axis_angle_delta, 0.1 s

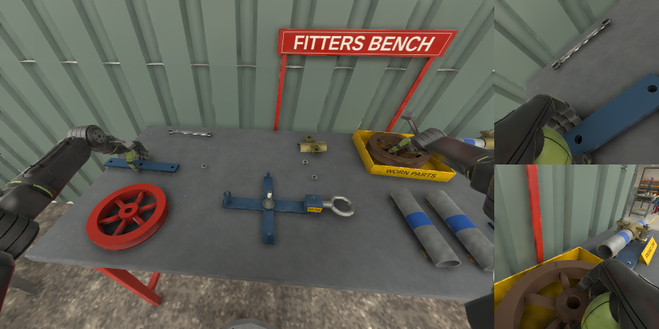R 627 -699 47, 56 -1 -83, 20 -97 15, 31, tips 13 14 124, 14 75 125, 6 45 63, -10 43 56, -22 42 51. L 690 339 15, 1 0 -100, -97 26 -1, 38, tips 14 -22 124, 21 -75 125, 3 -75 125, -13 -75 122, -28 -71 109. Base. Head -7 42. Camera 109 -13 495, 74 -9 -67, -12 -99 0

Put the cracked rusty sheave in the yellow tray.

right position: 0.0 0.0 -0.8; rotation: -0.62 -0.69 -0.37 0.1; gripper: 1.6; thumb: 0.6 3.6 -1.0; index: 0.5 -3.3 -1.0; middle: 0.0 0.0 0.0; ring: 0.0 -0.1 0.0; little: 0.1 0.0 0.0
left position: 0.0 0.0 0.1; rotation: -0.52 -0.82 0.24 0.4; gripper: 2.3; thumb: 0.3 -3.4 -1.2; index: -0.1 1.6 -0.3; middle: 0.0 1.2 -0.4; ring: 0.0 0.7 -0.1; little: 0.0 0.0 0.0
base: 0.0 0.0 0.0
